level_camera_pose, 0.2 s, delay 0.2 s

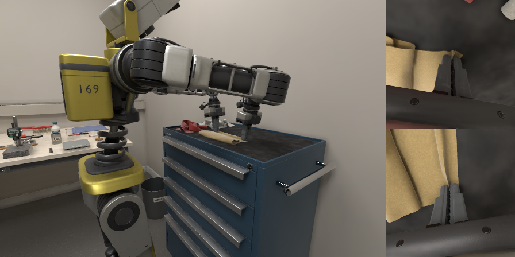R 234 205 803, -10 98 15, 83 0 56, 2. L 126 204 968, 10 98 -14, 83 0 56, 2. Base. Camera 614, 0 20 98, 100 0 0
R559551451490598515583500556002 L532551492510598486583500556002 B500500500

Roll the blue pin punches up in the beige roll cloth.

R558552450490598514583500556004 L531552492510599486583500556004
